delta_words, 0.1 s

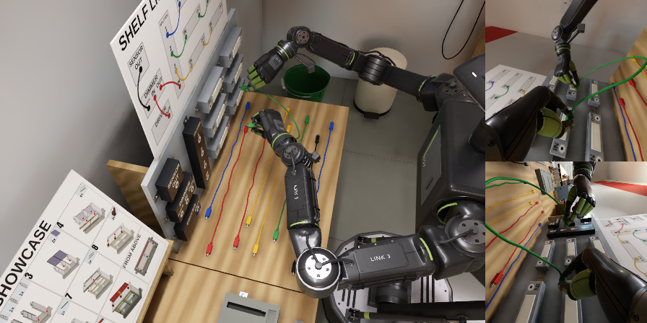R -20 868 951, -73 68 3, -28 -25 -93, 0, tips 16 36 124, 16 59 126, 6 45 63, -10 43 55, -22 42 50. L -5 860 772, -65 60 46, -13 50 -85, 1, tips 15 -37 124, 16 -59 126, 6 -45 63, -10 -43 56, -22 -42 51. Base. Camera 1066, -4 80 60, 100 5 0

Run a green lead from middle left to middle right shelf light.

R left 4 up 2 ccw 1 close 1t502515495i503484494m500500500r500500500l501499501 L right 0 close 1t502484494i503516494r499500500l500500500 B500500500
